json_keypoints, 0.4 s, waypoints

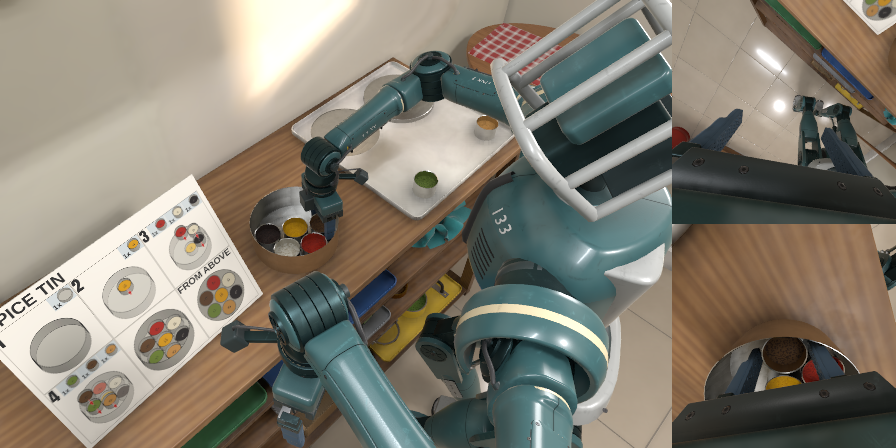R 465 -116 41, 0 -1 -100, -72 69 -1, 62. L 286 350 332, 0 0 -100, 0 -100 0, 110. Base. Camera 172 581 1006, 22 -58 -79, -93 -36 0
{"right": {"points": [464.4, -114.8, 160.9, 494.3, -143.8, 41.1, 434.9, -87.3, 40.7]}, "left": {"points": [285.5, 349.9, 452.0, 285.5, 284.9, 332.0, 285.6, 414.9, 332.0]}, "base": [0.0, 0.0, 0.000]}

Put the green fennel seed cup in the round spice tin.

{"right": {"points": [457.2, -124.3, 218.4, 487.1, -153.4, 98.6, 427.7, -96.8, 98.1]}, "left": {"points": [285.4, 349.9, 452.1, 285.4, 284.9, 332.1, 285.5, 414.9, 332.1]}, "base": [-0.1, -0.2, 0.000]}
